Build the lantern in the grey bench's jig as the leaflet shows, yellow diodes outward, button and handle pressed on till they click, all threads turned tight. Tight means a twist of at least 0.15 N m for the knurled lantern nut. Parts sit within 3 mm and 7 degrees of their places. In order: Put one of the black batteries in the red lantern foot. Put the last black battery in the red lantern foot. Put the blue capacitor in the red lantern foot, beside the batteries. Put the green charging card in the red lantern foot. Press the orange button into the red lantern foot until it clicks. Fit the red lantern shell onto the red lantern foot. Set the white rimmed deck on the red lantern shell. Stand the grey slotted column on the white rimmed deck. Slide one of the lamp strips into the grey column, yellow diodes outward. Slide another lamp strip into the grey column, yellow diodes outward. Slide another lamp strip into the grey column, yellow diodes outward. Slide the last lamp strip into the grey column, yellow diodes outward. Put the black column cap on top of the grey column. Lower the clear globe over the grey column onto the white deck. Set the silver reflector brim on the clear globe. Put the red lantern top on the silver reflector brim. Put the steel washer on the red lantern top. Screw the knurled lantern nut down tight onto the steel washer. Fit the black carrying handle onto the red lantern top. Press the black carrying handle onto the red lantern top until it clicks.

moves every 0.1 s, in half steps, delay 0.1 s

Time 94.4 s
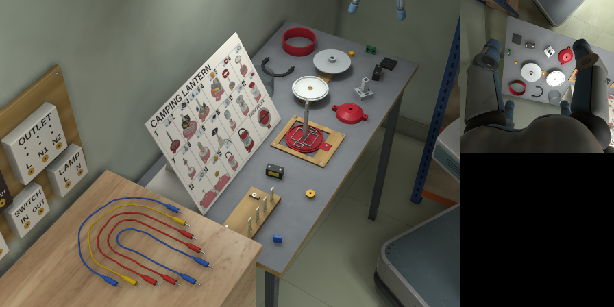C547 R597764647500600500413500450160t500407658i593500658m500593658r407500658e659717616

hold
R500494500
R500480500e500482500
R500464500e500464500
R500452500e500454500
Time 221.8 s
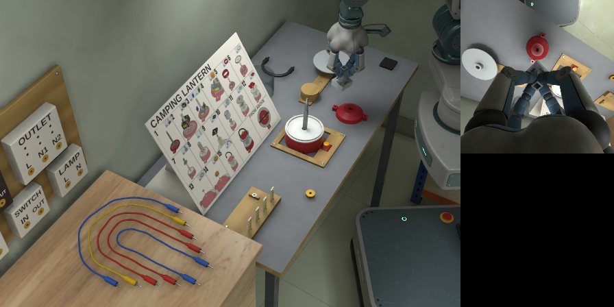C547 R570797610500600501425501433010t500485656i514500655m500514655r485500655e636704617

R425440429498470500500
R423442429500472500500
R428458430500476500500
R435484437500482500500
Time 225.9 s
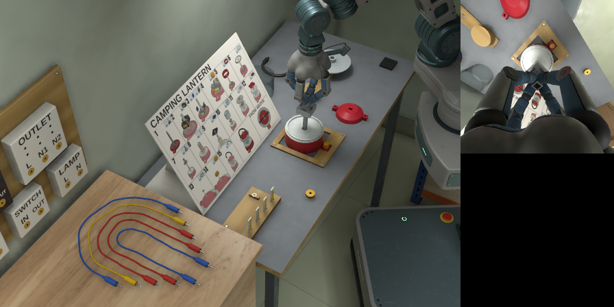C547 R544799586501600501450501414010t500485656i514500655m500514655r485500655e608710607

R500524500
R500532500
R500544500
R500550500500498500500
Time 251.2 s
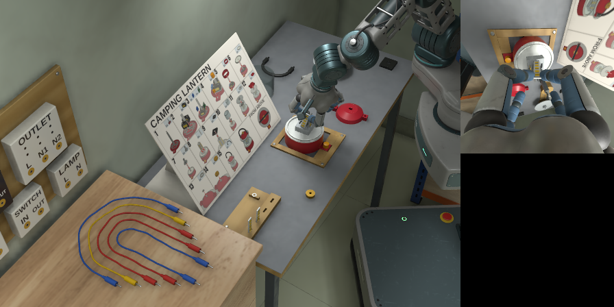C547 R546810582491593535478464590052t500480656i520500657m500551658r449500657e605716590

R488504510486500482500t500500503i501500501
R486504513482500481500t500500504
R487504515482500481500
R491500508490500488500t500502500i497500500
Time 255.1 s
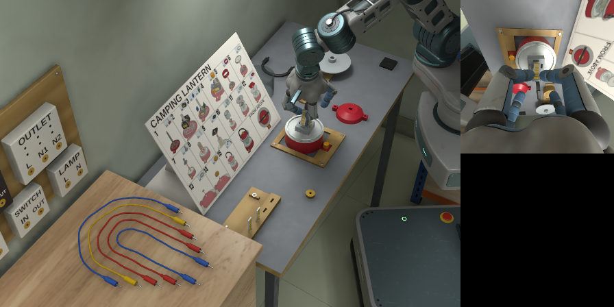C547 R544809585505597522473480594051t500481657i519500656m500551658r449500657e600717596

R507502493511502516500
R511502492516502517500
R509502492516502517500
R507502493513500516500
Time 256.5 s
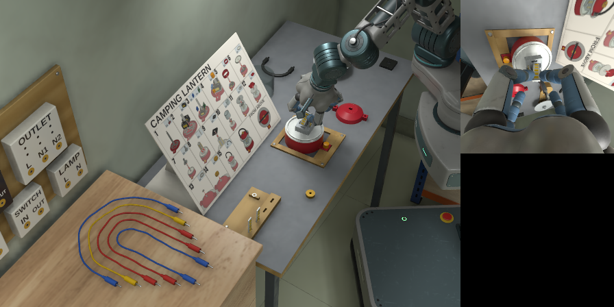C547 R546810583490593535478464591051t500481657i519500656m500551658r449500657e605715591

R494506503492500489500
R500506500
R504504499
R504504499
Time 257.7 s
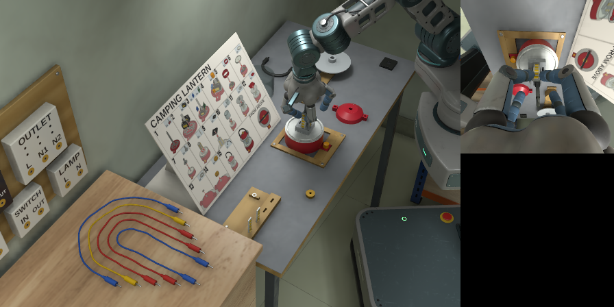C547 R543812585510598518473485595051t500481657i519500656m500551658r449500657e598719597

R500498500498500500500
hold
hold
hold
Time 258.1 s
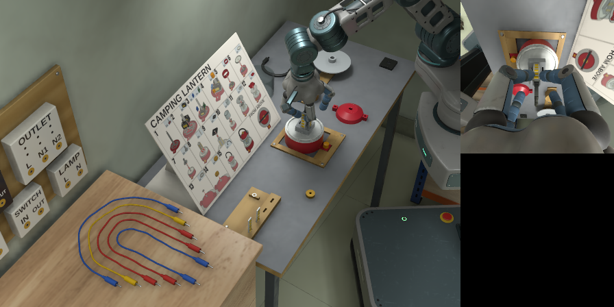C547 R543812585510598517473486595051t500481657i519500656m500551658r449500657e597719598

hold
hold
hold
hold
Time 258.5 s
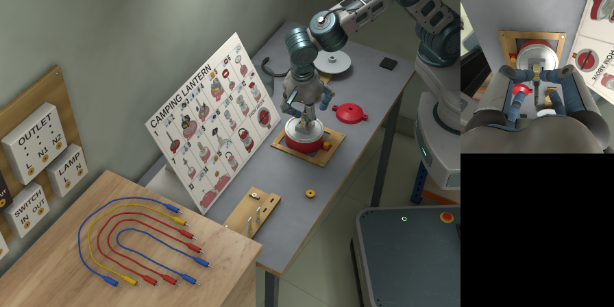C547 R543812585510598517473486595051t500481657i519500656m500551658r449500657e598719598

hold
R500506502498500500500
R500512502494500503500
R500514502
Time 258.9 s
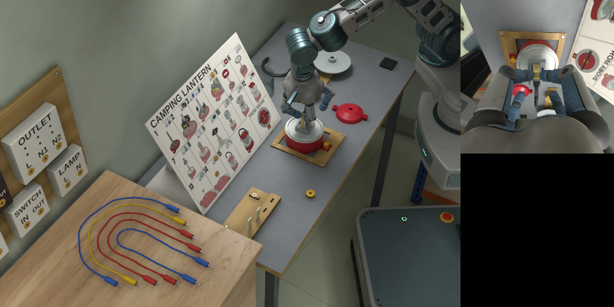C547 R543813585510598516473487595051t500481657i519500656m500551658r449500657e598719598

R502510502
R500510500
R500508500
hold
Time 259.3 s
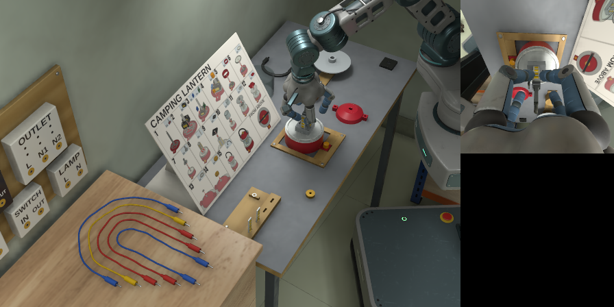C547 R543816585509599515473488596051t500481657i519500656m500551658r449500657e598720599

hold
Rt500499501i502500503
Rt500498501i500500502
Ri499500502
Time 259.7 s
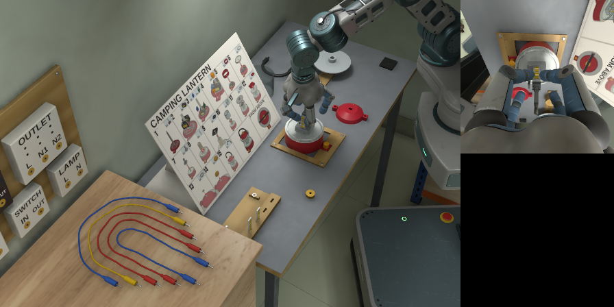C547 R543816585509599514473488596052t500480658i520500657m500551658r449500657e598720599

Ri498500501
Rt500501499
Rt500503498i498500499
hold
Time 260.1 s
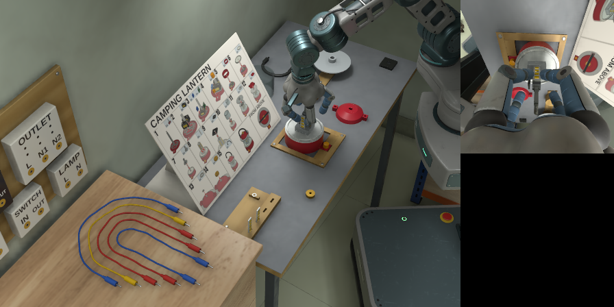C547 R543816585509599514473488596054t500478658i520500659m500551658r449500657e598720599

hold
Rt500501500i499500498
Rt500489500i507500499
Rt500487499
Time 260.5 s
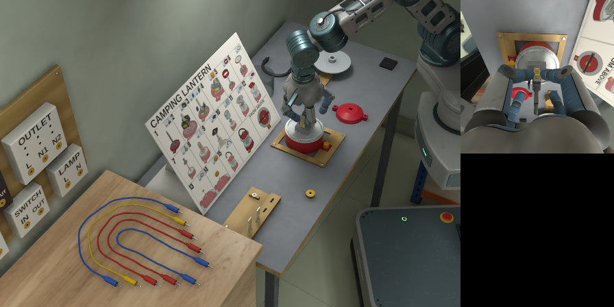C547 R543816585509599514473488596053t500479658i521500658m500551658r449500657e598720599

Rt500489498i508500499
Rt500497500i505500500
Rt500503501i502500500
Rt500504501
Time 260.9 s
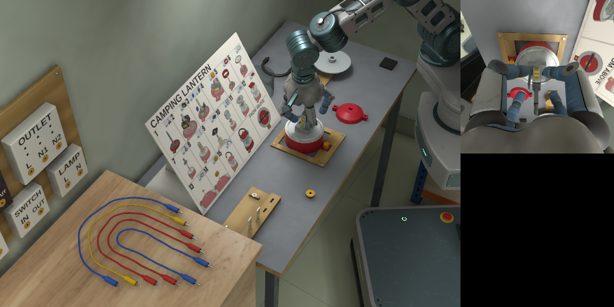C547 R543816585509599514473488596065t500467657i529500657m500551658r449500657e598720599

hold
Rt500502500
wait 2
R500486500
R500472500
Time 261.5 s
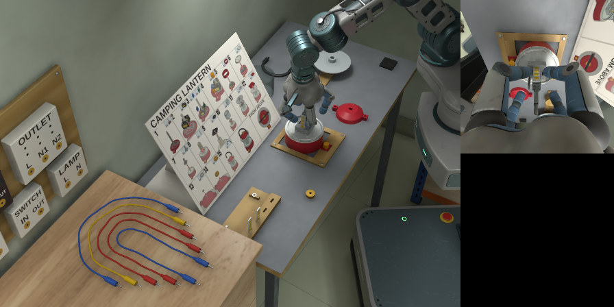C547 R543816585509599514473488596060t500472657i529500657m500551658r449500657e598720599

R500466500
R500472500
R500484500
hold
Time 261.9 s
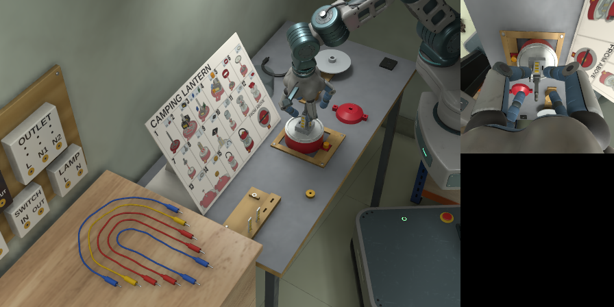C547 R543810585509599514473488596060t500472657i529500658m500551658r449500657e599718599

hold
hold
Rt500502500i497500500
hold
Ri498500500
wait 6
R490500481500492500500
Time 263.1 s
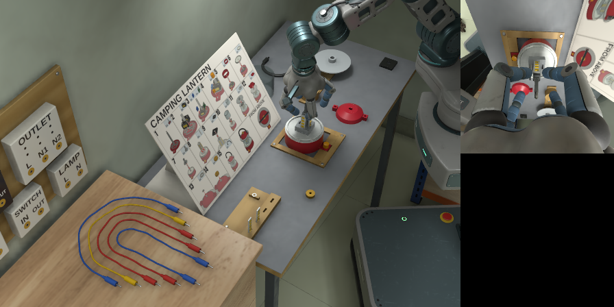C547 R543809585509599515473488596059t500474657i527500657m500551658r449500657e600718599

R480500461500482500500
R465502433500468500500
R455502411500454500500
R448500396500442502500
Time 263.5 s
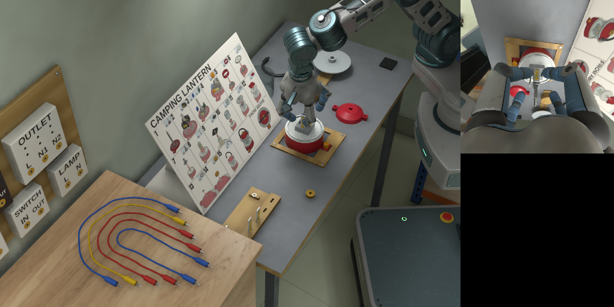C547 R539809578507599515461489591058t500474657i527500657m500551658r449500657e596719595

R445500390500434502500
R445500390502426502500
R445502392502424502500
R445500390500422502500e464526427
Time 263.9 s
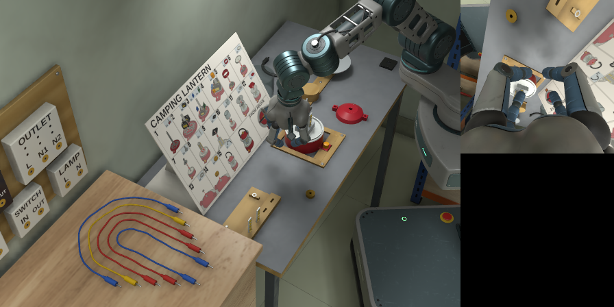C547 R528809556500599517424488564058t500474657i527500657m500551658r449500657e585723580

R445500392500422502500
R445502392500426502500
R445504392500430502500
R448510400500440502500
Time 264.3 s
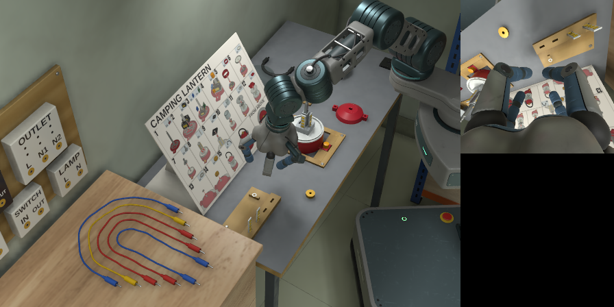C547 R516810533490598515402488514058t500474657i527500657m500551658r449500657e577728564

R455516413500452502500
R468522441498468502500
R482522469498482502500
R492514491498492502500
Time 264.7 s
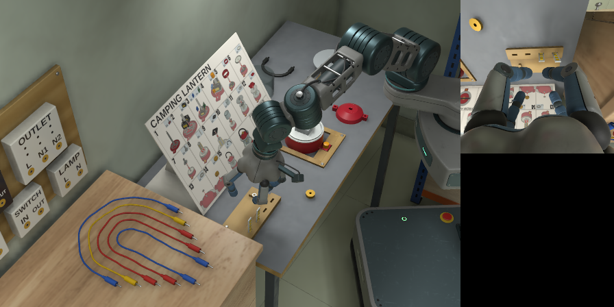C547 R507813514486598511403488478058t500474657i527500657m500551658r449500657e570734551

hold
hold
hold
hold
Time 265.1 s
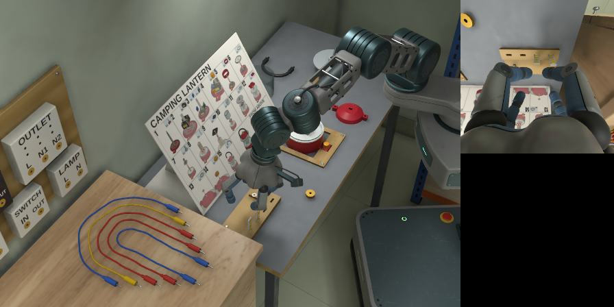C547 R506815513485598509404487475058t500474657i527500657m500551658r449500657e570735550

hold
hold
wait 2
R502514500502500502500
R504528499503500506500
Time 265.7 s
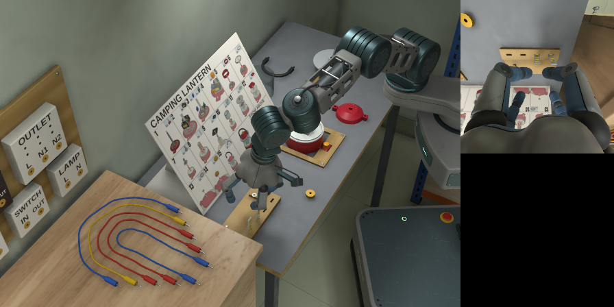C547 R505815513484598509404487475058t500474657i527500657m500551658r449500657e570735550

R506540497503502506500
R504540499503502504500
R500534500
R500524500500500502500
